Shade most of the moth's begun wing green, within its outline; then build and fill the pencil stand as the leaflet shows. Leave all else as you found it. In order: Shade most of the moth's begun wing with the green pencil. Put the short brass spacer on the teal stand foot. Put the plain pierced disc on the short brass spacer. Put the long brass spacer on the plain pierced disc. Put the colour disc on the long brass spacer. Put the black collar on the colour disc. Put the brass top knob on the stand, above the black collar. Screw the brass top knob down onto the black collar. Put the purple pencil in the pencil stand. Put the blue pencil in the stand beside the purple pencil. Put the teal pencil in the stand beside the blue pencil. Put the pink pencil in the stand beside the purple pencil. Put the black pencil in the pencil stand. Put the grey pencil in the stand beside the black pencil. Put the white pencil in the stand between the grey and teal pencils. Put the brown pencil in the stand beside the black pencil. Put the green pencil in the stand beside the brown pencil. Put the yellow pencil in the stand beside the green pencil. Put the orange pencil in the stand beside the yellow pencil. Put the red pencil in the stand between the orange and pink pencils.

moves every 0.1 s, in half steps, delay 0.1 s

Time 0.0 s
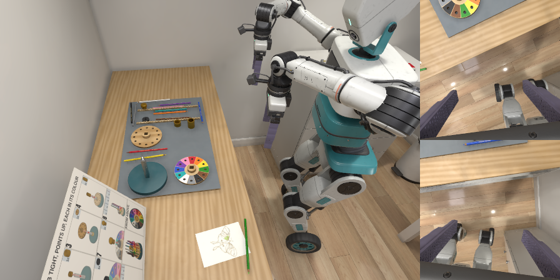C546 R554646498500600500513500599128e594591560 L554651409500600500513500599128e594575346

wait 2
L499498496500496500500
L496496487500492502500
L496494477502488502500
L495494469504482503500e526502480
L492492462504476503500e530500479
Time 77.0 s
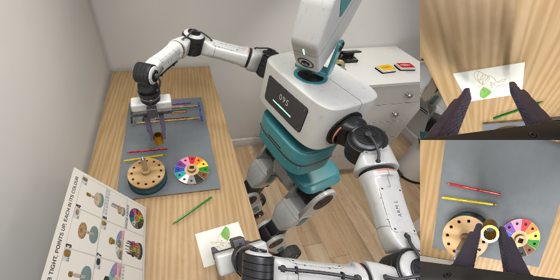C546 R454662411501600500598499520033e485602482 L518691324486587548404500472076e602631288

R466468434500506502500
R475478453499504504500
R484488473
R489494490
hold
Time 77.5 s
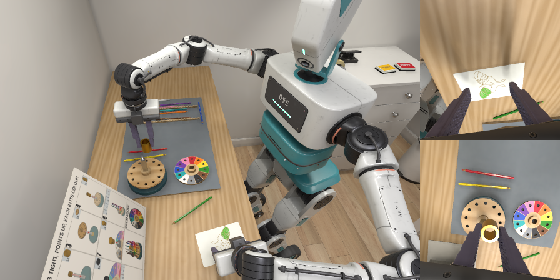C546 R448656397500600500599500516033e487599461 L518691324486587548404500472076e602631288

R500498500
hold
hold
hold
R495502493
R490504484
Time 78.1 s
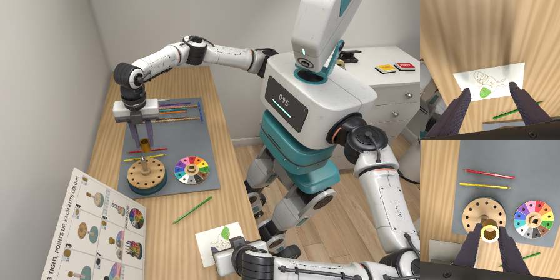C546 R447656397500600500599500516033e487599460 L518691324486587548404500472076e602632288

R486512477
R484522477500500500500
R488530484
R495530493
R498524500
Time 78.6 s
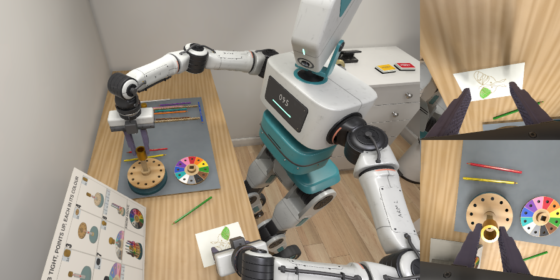C546 R444661392500600500599500516033e489602452 L518691324486587548404500472076e602632288

R498518502
R500512500
R502506498
hold
R500500500
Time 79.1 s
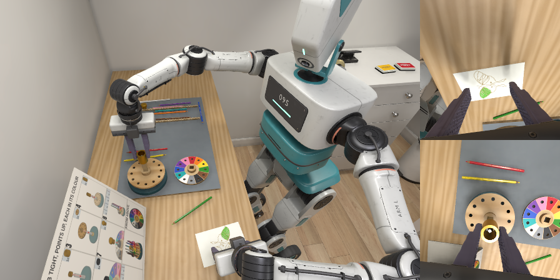C546 R444665392500600500599500516033e488605453 L518691324486587548404500472076e602631288

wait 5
R500498498
hold
hold
hold
R500506500
R502516500
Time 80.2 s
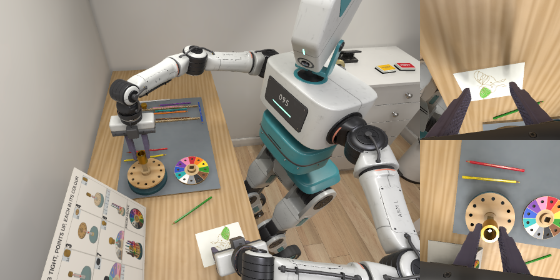C546 R444665392500600500599500516033e488605452 L518691324486587548404500472076e602632288

R502532500
R500544500
R500548500
R500542500
R500528500
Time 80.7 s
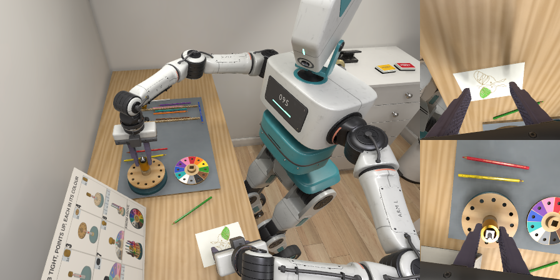C546 R444676392500600500599500516033e487609453 L517691324486587548404500472076e602632288

R502516500500502500513
R502506500
hold
hold
hold
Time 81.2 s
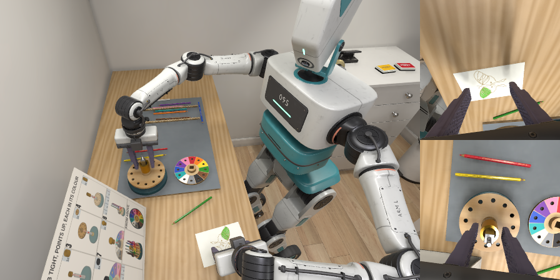C546 R444679392500600500599500515046e487611454 L518691324486587548404500472076e602631288

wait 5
R498492500
R498480500500498500500
R498462498500496500500
R497444495500494500508
R499430492500488500500
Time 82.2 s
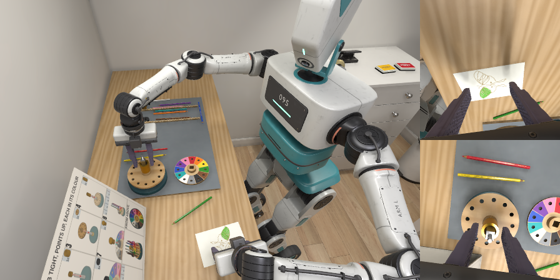C546 R444676392500600500599500516046e487609453 L518691324486587548404500472076e602632288

R506426491500484500500
R521440497500480500500
R540460505500478498500
R559492514500478498500
R572520520500480500500e484492570
